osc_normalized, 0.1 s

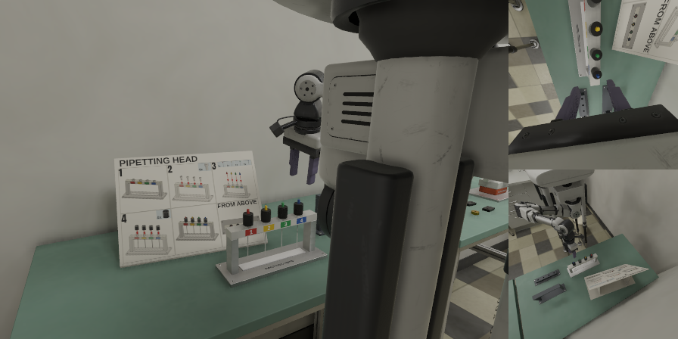R 589 -191 248, 19 -10 -98, 98 13 18, 49. Base. Camera 11 322 449, 82 -52 -24, -54 -84 1

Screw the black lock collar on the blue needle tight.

[-0.018, 0.008, -0.004, -0.018, -0.031, 0.000, 0.11, 0.000, 0.000, 0.000]
